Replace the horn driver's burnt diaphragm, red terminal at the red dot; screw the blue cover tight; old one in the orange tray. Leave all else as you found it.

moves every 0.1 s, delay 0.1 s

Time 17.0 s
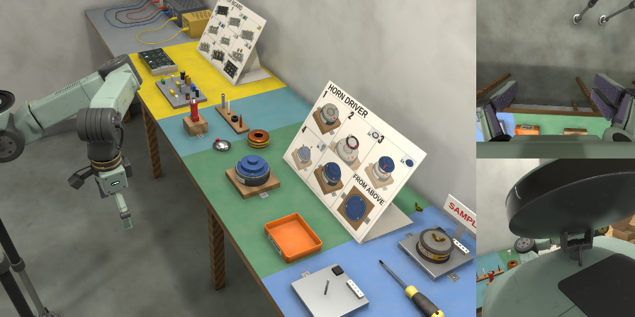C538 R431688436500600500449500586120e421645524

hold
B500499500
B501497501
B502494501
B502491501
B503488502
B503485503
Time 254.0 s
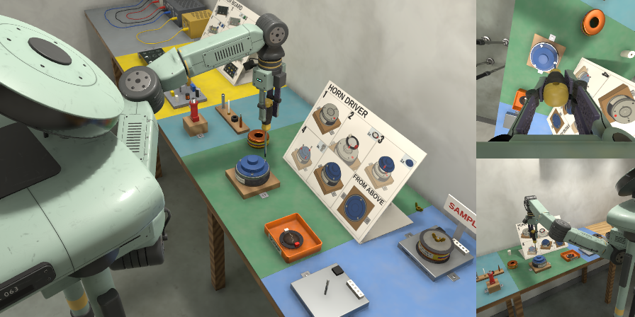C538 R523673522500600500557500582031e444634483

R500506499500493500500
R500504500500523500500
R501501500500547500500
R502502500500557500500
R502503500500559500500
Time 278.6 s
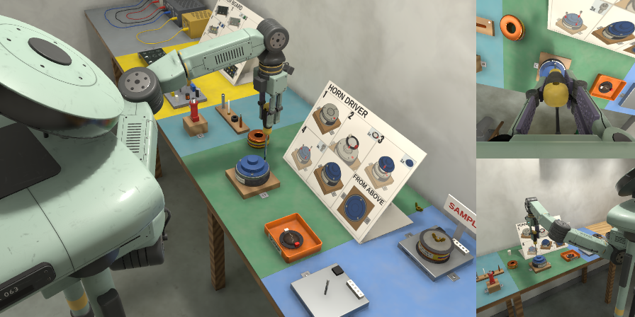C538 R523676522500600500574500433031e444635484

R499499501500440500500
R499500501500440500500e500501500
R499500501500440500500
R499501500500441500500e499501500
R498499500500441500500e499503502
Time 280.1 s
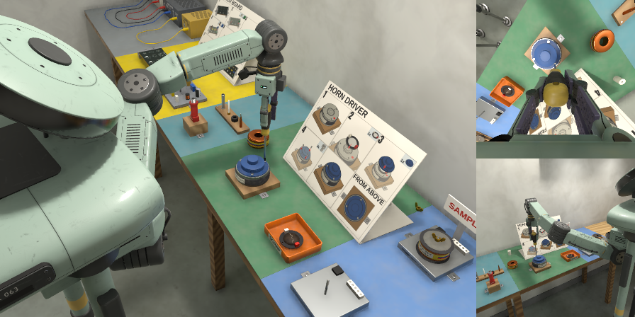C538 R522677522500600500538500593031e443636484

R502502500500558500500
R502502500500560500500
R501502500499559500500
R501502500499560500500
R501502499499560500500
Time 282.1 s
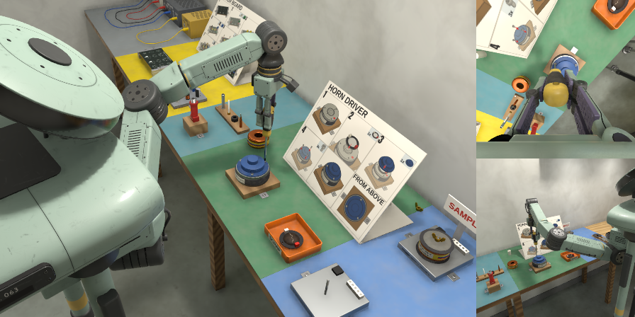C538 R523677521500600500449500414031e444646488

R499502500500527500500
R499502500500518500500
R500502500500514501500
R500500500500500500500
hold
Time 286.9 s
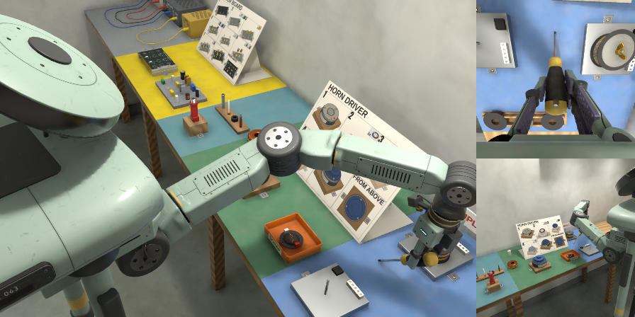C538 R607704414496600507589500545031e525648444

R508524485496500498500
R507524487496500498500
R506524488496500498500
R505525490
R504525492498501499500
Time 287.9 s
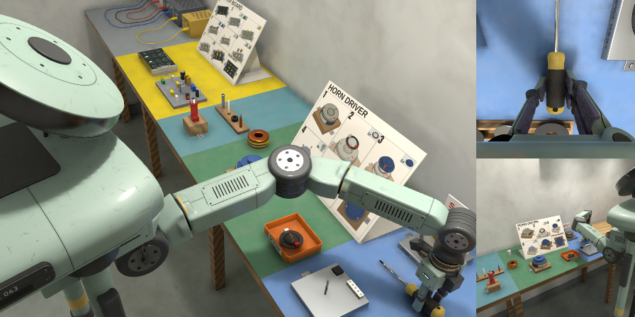C538 R612728403499600501589500545031e530660440

hold
R500501500499500499500
hold
R501500500
hold
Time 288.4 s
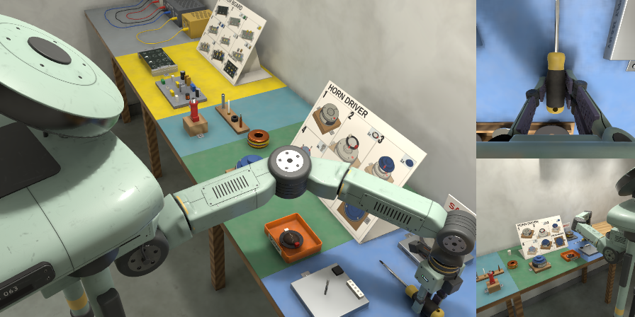C538 R612729403500600501589500545030e530661441

R500500500499500500520
hold
hold
R500500500
hold
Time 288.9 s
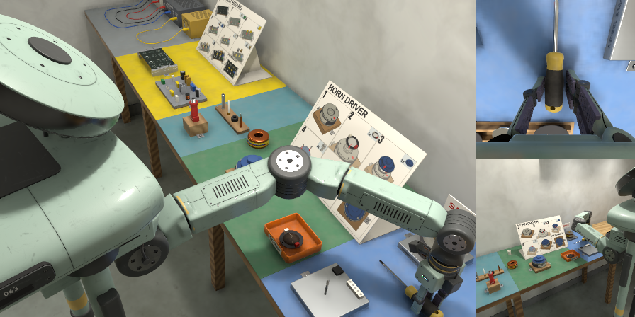C538 R612729403500600500589500545041e530661441

hold
hold
R500497500
R500493500
R500485500
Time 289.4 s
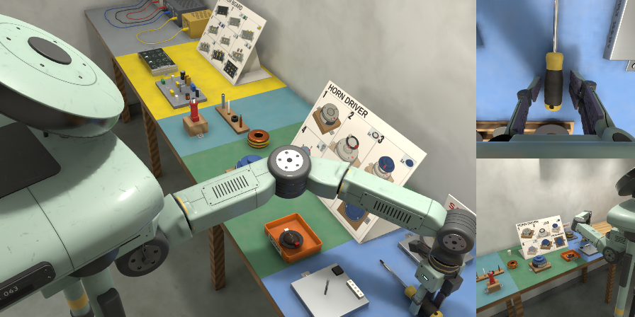C538 R612728403500600500589500545050e530661441

R500477500
R500467500
R500458500500500500530
R500454499
R500453499
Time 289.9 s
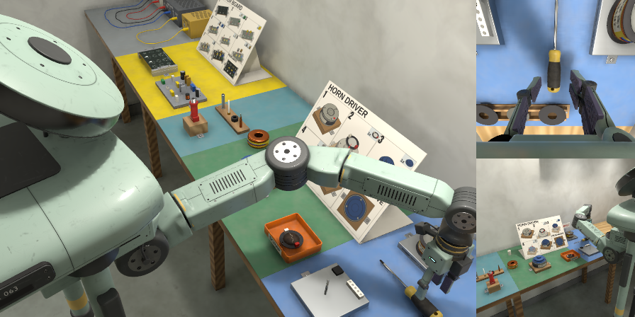C538 R612712403500600500589500545054e529654440

R500456500
R500464500
R500476500
R500486500
R500494500
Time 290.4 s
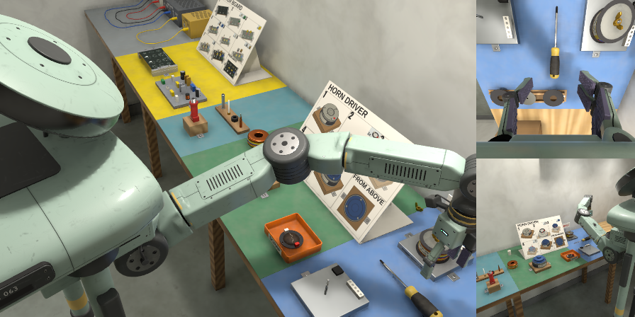C538 R612693403500600500589500545080e528645435

R500498500
hold
hold
hold
hold
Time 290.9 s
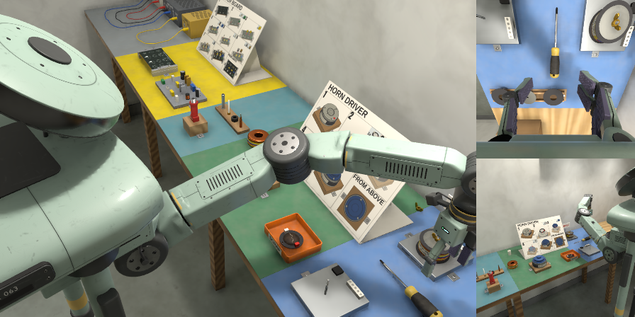C538 R612692403500600500589500545080e528644435

hold
hold
hold
hold
hold
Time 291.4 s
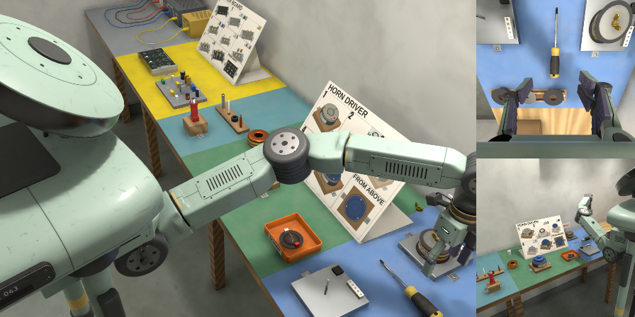C538 R612692403500600500589500545080e528644435

done
